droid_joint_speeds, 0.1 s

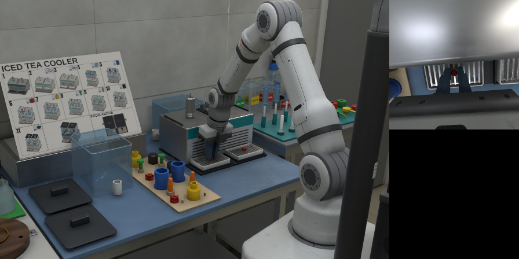R joints 17 30 113 4 26 -9, 567 -152 40, 19 -3 -98, -19 -98 -1, 14. Torso joints 387. Camera -405 960 691, 64 -68 -35, -72 -69 2

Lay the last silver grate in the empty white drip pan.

[0.00, -0.01, 0.01, 0.00, 0.00, 0.00, 0.75, 0.000]
